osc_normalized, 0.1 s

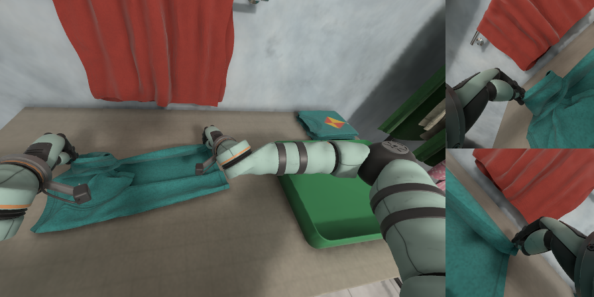R 666 -170 767, 46 0 -89, 89 -1 46, 0, tips 13 43 101, 19 46 105, 5 48 106. L 613 151 835, 47 0 -88, -88 1 -47, 0, tips 11 -50 101, 18 -36 103, 4 -33 101. Base. Head -21 24. Camera 280 -33 1161, 63 -32 -70, -32 -94 13

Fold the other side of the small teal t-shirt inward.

[-0.014, 0.000, -0.009, -0.003, -0.024, -0.001, 1.00, 0.000, 0.000, 0.000, 0.000, 0.000, 0.000, 0.000, 0.000, 0.000, -0.038, -0.001, -0.034, -0.002, -0.021, 0.000, 1.00, 0.000, 0.000, 0.000, 0.000, 0.000, 0.000, 0.000, 0.000, 0.000, 0.000, 0.000, 0.000, 0.000, 0.000]
